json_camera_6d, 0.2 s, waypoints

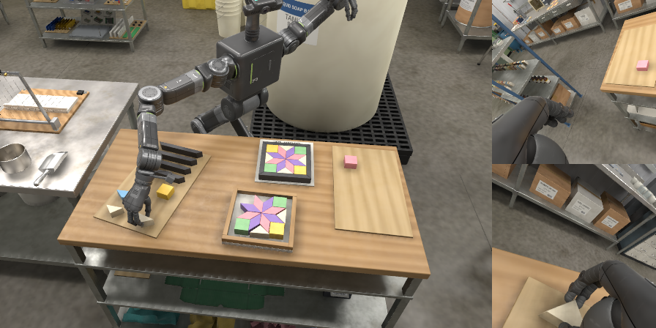R -367 194 1341, 1 73 69, -50 60 -63, 24, tips 15 27 124, 24 66 125, 6 66 125, -10 40 59, -21 40 53. L 402 -652 1631, 1 73 69, -67 -50 54, 96, tips 15 12 123, 21 -106 124, 4 -106 125, -13 -107 122, -28 -104 102. Base. Camera 1100, -1 -73 -69
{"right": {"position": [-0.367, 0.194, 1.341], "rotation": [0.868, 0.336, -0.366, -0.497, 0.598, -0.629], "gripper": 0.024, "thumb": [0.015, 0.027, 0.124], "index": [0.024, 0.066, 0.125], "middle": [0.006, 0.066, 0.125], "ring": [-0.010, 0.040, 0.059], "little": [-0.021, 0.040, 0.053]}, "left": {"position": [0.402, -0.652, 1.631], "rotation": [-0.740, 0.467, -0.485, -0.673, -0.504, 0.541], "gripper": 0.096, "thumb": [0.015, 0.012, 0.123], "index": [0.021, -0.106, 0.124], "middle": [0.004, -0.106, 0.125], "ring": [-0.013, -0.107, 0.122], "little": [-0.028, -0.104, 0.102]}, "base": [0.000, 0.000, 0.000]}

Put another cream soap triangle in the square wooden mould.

{"right": {"position": [-0.362, 0.172, 1.320], "rotation": [0.868, 0.336, -0.367, -0.497, 0.597, -0.630], "gripper": 0.010, "thumb": [0.016, 0.032, 0.123], "index": [0.023, 0.063, 0.125], "middle": [0.006, 0.063, 0.125], "ring": [-0.010, 0.041, 0.058], "little": [-0.021, 0.040, 0.053]}, "left": {"position": [0.402, -0.652, 1.631], "rotation": [-0.740, 0.466, -0.486, -0.673, -0.505, 0.540], "gripper": 0.096, "thumb": [0.015, 0.012, 0.123], "index": [0.021, -0.106, 0.124], "middle": [0.004, -0.106, 0.125], "ring": [-0.013, -0.107, 0.122], "little": [-0.028, -0.104, 0.102]}, "base": [0.000, 0.000, 0.000]}
